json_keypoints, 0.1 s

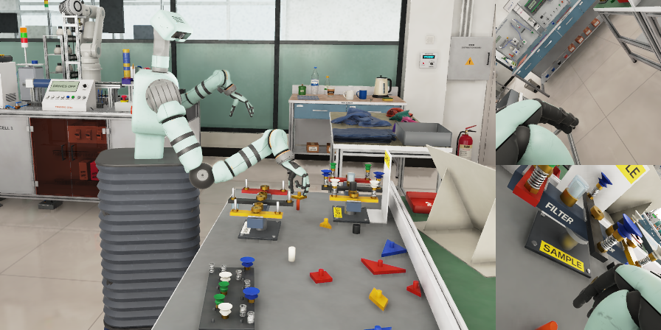R 507 -356 868, 0 -1 -100, 70 -72 0, 24, tips 13 14 104, 13 65 105, 5 36 62. L 400 412 1038, 0 0 -100, -98 17 0, 81, tips 13 10 103, 18 -89 104, 3 -90 105. Base. Camera 79 -2085 1382, 14 96 -23, 99 -14 1
{"right": {"points": [507.0, -355.2, 988.1, 491.5, -340.1, 868.0, 522.1, -371.7, 868.1], "thumb": [12.8, 13.9, 104.4], "index": [12.9, 64.5, 105.2], "middle": [5.1, 36.4, 62.4]}, "left": {"points": [400.1, 411.9, 1158.4, 350.7, 420.5, 1038.3, 449.8, 403.1, 1038.4], "thumb": [12.7, 10.3, 103.3], "index": [17.8, -89.0, 104.3], "middle": [3.4, -89.5, 105.3]}, "base": [0.0, 0.0, 0.000]}

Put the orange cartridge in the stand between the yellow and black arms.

{"right": {"points": [508.1, -354.4, 971.8, 495.5, -341.0, 851.8, 520.9, -367.3, 851.8], "thumb": [12.8, 19.3, 104.4], "index": [12.9, 60.2, 105.1], "middle": [5.1, 37.2, 62.5]}, "left": {"points": [400.4, 411.8, 1158.3, 350.9, 420.6, 1038.3, 450.0, 403.2, 1038.3]}, "base": [0.1, 0.0, 0.000]}
